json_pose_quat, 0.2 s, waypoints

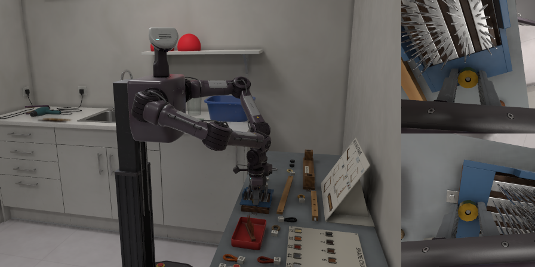R 474 9 52, 0 0 -100, -25 97 0, 28. L 473 172 52, 0 0 -100, -92 39 0, 29. Base. Camera 662 -1529 768, -26 93 -25, 96 27 -2
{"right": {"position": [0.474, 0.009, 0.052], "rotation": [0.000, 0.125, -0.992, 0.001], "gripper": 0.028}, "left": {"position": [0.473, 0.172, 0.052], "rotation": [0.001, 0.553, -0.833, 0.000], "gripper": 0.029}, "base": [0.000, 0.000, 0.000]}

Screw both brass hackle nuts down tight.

{"right": {"rotation": [0.000, 0.123, -0.992, 0.001], "gripper": 0.000}, "left": {"position": [0.474, 0.172, 0.052], "rotation": [0.000, 0.543, -0.840, 0.000], "gripper": 0.000}}
